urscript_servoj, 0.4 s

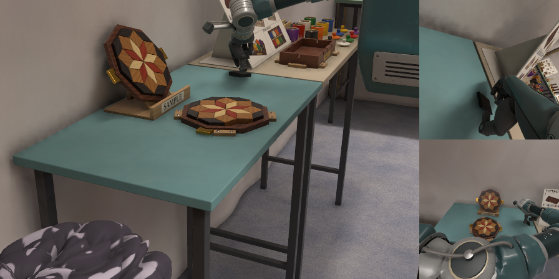R joints 88 68 -107 87 50 -75 83, 539 -494 20, -16 -10 -98, 56 -83 0, 24, tips 16 19 107, 17 74 107, 7 43 74, -10 40 66, -22 39 60. Torso joints 651. Base. Camera -24 1041 479, 37 -85 -39, -92 -40 1
servoj([1.5368, 1.1852, -1.8645, 1.5227, 0.8764, -1.3160, 1.4571])
rq_move(190)
set_thumb([0.016, 0.019, 0.107])
set_index([0.017, 0.074, 0.107])
set_middle([0.007, 0.043, 0.074])
set_ring([-0.010, 0.040, 0.066])
set_little([-0.022, 0.039, 0.060])
set_torso([0.651])
set_base([0.000, 0.000, 0.0000])

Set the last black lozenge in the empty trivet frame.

servoj([1.5319, 1.1890, -1.8644, 1.5192, 0.8658, -1.3052, 1.4546])
set_ring([-0.010, 0.040, 0.065])
set_base([0.000, 0.000, 0.0002])
